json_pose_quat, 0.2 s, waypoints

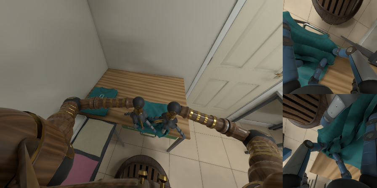R 440 -122 827, -3 0 -100, 94 -35 -3, 34, tips 0 -26 178, 143 0 160, 0 27 179, -146 0 158. L 442 96 823, -4 0 -100, -94 35 3, 34, tips 0 27 179, 146 0 158, 0 -27 179, -146 0 158. Base. Head 11 49. Camera 113 14 1595, 64 12 -76, 18 -98 0
{"right": {"position": [0.440, -0.122, 0.827], "rotation": [0.010, -0.822, -0.569, 0.014], "gripper": 0.034, "thumb": [0.000, -0.026, 0.178], "index": [0.143, 0.000, 0.160], "middle": [0.000, 0.027, 0.179], "ring": [-0.146, 0.000, 0.158]}, "left": {"position": [0.442, 0.096, 0.823], "rotation": [0.015, 0.571, -0.821, -0.010], "gripper": 0.034, "thumb": [0.000, 0.027, 0.179], "index": [0.146, 0.000, 0.158], "middle": [0.000, -0.027, 0.179], "ring": [-0.146, 0.000, 0.158]}, "base": [0.000, 0.000, 0.000], "head": [0.184, 0.855]}

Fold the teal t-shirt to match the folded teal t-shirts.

{"right": {"position": [0.434, -0.123, 0.826], "rotation": [0.012, -0.822, -0.569, 0.018], "index": [0.147, 0.000, 0.156], "ring": [-0.146, 0.000, 0.157]}, "left": {"position": [0.436, 0.096, 0.822], "rotation": [0.019, 0.571, -0.821, -0.012]}}
